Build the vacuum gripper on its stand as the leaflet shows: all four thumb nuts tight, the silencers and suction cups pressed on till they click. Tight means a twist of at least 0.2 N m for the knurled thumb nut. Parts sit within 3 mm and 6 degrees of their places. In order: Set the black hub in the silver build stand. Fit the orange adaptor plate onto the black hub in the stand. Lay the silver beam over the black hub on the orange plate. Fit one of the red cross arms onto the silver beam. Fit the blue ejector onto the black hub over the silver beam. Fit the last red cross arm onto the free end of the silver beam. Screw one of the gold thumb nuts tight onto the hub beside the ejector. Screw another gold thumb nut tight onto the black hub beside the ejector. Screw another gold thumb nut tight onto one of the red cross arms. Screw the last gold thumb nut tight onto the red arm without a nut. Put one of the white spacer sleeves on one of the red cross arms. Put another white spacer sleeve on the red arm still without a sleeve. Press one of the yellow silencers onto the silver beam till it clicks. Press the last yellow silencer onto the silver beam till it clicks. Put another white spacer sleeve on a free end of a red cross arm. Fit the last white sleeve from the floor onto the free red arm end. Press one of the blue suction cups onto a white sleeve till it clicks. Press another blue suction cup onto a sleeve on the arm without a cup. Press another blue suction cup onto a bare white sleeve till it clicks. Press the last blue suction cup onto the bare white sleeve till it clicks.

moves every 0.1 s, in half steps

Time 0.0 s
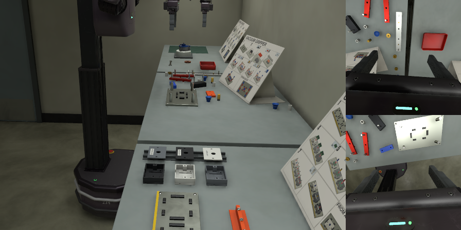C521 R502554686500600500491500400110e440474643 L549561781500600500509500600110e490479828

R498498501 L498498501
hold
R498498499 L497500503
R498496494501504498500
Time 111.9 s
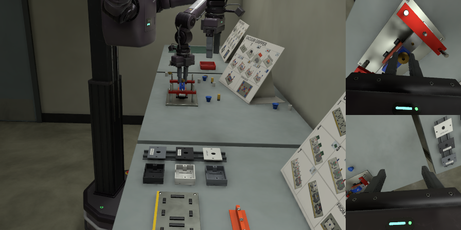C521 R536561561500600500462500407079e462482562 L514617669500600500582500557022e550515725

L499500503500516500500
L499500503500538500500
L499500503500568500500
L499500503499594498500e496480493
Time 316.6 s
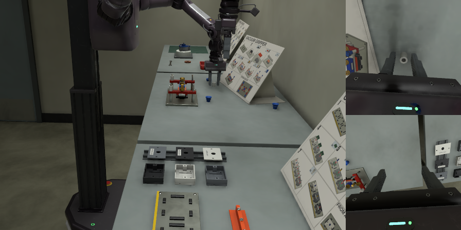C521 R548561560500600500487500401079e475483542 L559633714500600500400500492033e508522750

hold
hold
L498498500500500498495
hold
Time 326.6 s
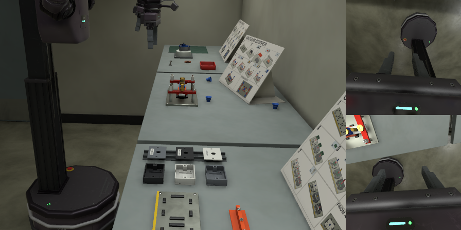C521 R478561602500600500487500401079e408483582 L449566749476597500497500400039e414480795

B444531500
B447530500
B450528500
B455525500
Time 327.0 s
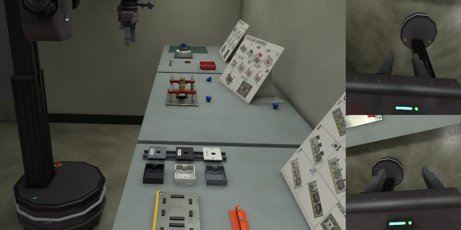C521 R455561616500600500487500401079e385483597 L427566763476597500497500400039e391480809

B460522500
B467519500
B473515500
B480511500
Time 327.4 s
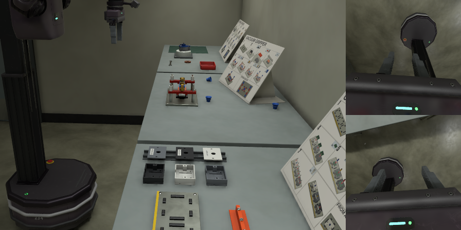C521 R441561624500600500487500401079e370483606 L413566771476597500497499400039e376480818

B486507500
B493504500
hold
hold
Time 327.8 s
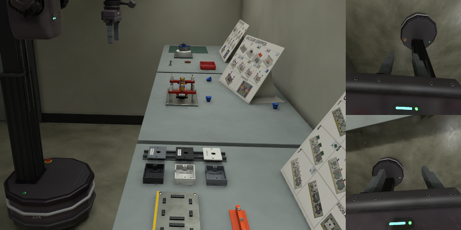C521 R439561625500600500487500401079e367483608 L411566772476597500497500400039e372480821

hold
hold
L494498501500500500500
hold
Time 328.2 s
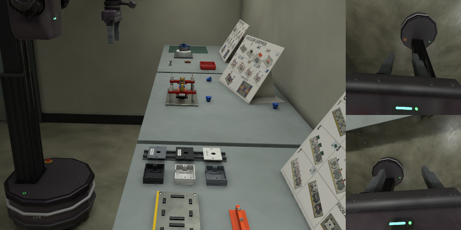C521 R439561625500600500487500401079e366483608 L411566772476597501497500400039e372480821

hold
hold
hold
R498500500 L498502500
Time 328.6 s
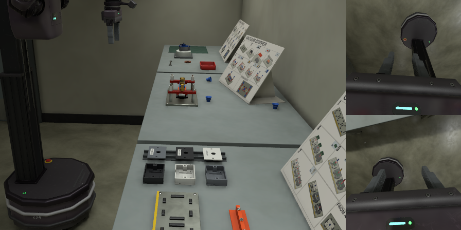C521 R439562625500600500487500401079e366483608 L411566772476597501497500400039e372480821

R496506501e505508503 L496506501e503506497
R496512501e505516503 L496512501e503514497
R496518501e505522505 L496518501e503520497
R498524500e505526505 L498524500e503526497
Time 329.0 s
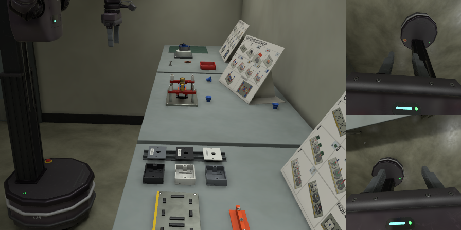C521 R439565625500600500487500401079e366486608 L411569772476597501497500400039e372483821

R498532500e505532505 L498532500e505532497
R498536500e505538503 L498538500e505538497
R497542503e507542503 L498542500e505540497
R497546503e506544501 L498548502e506542499
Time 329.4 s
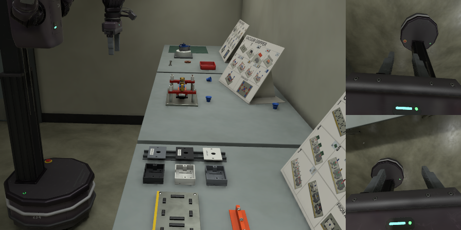C521 R439574625500600500487500401079e366494608 L411578772476597501497500400039e372491821

R498546500e506544501 L497548503e508542498
R498540500e507540503 L496540501e505540497
R498536500e505538503 L498534500e503538497
R496536501e505538503 L498536500e503538497
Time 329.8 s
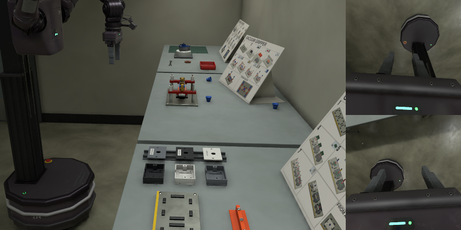C521 R439584625500600500487500401079e366503608 L411588772476597501497500400039e373500821

R496536501e505538503 L496538501e503538497
R498538500e505538503 L496540501e505538497
R498536500e505538503 L498538500e505538497
R498534500e505538503 L498534500e503538495
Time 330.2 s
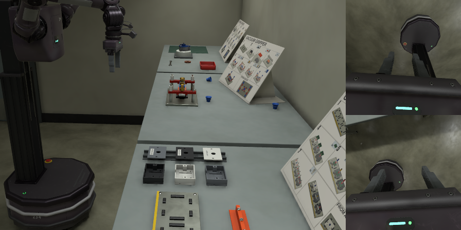C521 R439593625500600500487500401079e366512607 L411597772476597501497500400039e373509821

R498536500e505540503 L498536500e503538495
R496538501e505540503 L498538500e503538495
R496540501e505540503 L498542500e505540497
R498538500e505540503 L498540500e505540497
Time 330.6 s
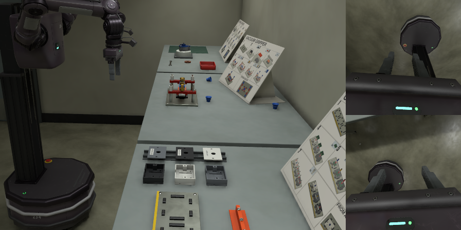C521 R439601625500600500487500401079e366521607 L411606772476597501497500400039e373517821

R498538500e505540503 L498538500e503540497
R498538500e505540505 L498536502e502540498
R498540500e505542503 L498540502e503542497
R498538500e505542503 L496540501e503540497
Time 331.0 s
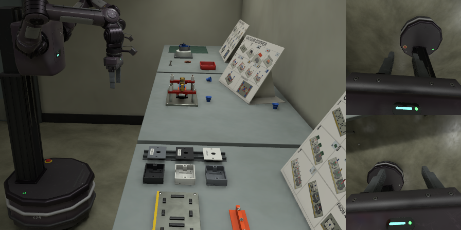C521 R439611625500600500487500401079e366530608 L411615772476597501497500400039e373527821

R498538500e505540503 L498538500e503540497
R498540500e505540503 L498540500e505540497
R498540502e505540503 L498542500e505540497
R497538503e505540503 L498540500e503540497
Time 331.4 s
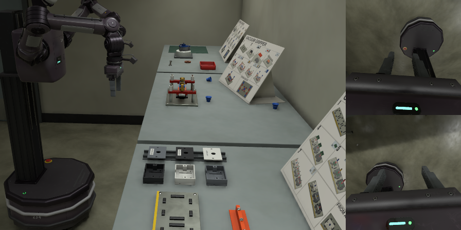C521 R439620625500600500487500401079e367539608 L411624772476597501497500400039e373536821

R498536500e505540503 L498536500e503538497
R498536500e505538503 L498536500e503538497
R498540500e505540503 L498540500e503540497
R498542500e505542503 L498542500e503542497
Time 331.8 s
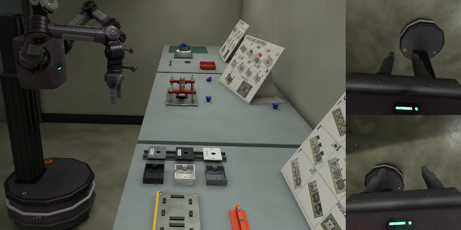C521 R439629625500600500487500401079e367547608 L411633772476597501497500400039e373545821

R498542500e505542503 L498542500e503542497
R498536500e505540503 L498538500e502540498
R498536500e505540503 L496536501e502538498
R498536500e505540503 L496538501e503538497
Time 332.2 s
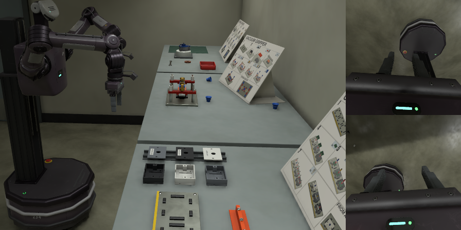C521 R439637625500600500487500401079e367557608 L410641772476597501497500400039e373554821

R496538501e505540503 L498538500e503540497
R498538500e505540503 L500540500e503540497
R498540500e505540503 L498540500e503540497
R498540500e504542501 L498540502e503540497
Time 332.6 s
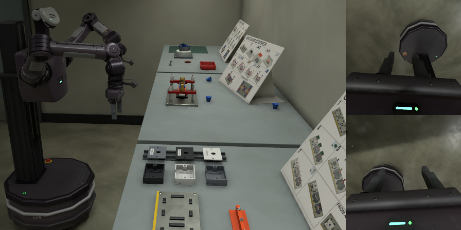C521 R439646625500600500487500401079e366566608 L411651772476597501497500400039e373563821

R498540500e504542501 L498540502e503542497
R498540500e505542503 L498540500e503542497
R498540502e505540503 L498540500e503542497
R498536502e505540503 L498538500e503540497
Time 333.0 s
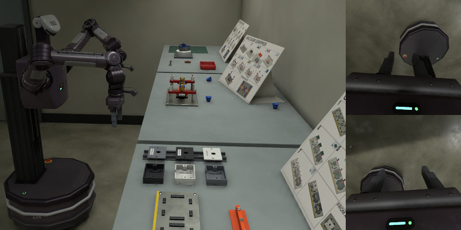C521 R439656625500600500487500401079e367575608 L411660772476597501497500400039e373572821

R498530500e503536503 L498532500e501536496
R498524500e501532506 L498524500e499532494
R498518500e503524505 L498518500e501524496
R498512500e505516503 L498512500e503514497
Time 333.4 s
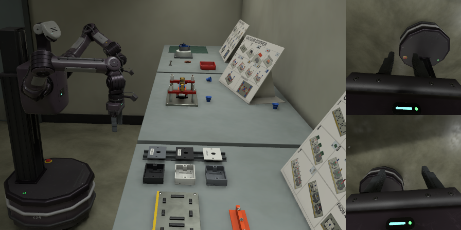C521 R439661625500600500487500401079e366582608 L411665772476597501497500400039e372579821

R498506500 L498506500
L498504500
hold
hold
hold
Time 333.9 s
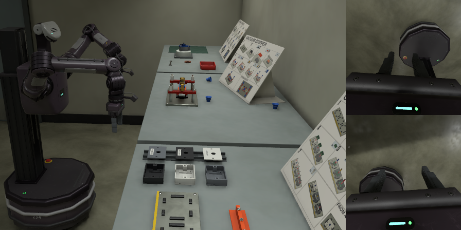C521 R439661625500600500487500401079e366583608 L411666772476597501497500400039e372580821

R498502500
R498506500e505508503 L498506500e503508497
R498514500e503516503 L500514500e503516497
R498520500e503522503 L500522500e503522497
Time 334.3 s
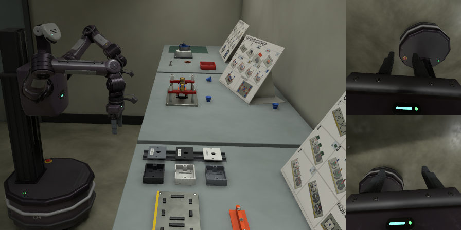C521 R439664625500600500487500401079e366584608 L411668772476597501497500400039e372581821

R498526502e505528503 L498528500e503528497
R498532502e505534503 L498534500e502534498
R498538500e505540503 L498538500e503540497
R498544500e504544501 L498544500e504544499
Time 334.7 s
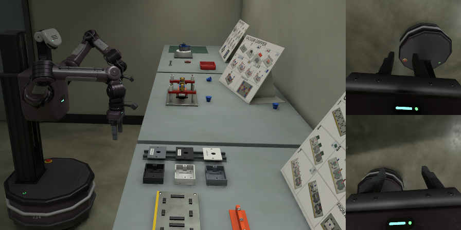C521 R439672625500600500487500401079e366592608 L411676772476597501497500400039e372589821

R498550500e506546499 L498550500e506546501
R498548500e506544499 L498548500e506544499
R498540500e504542501 L498542500e503540497
R498538500e504542501 L498540500e503540497
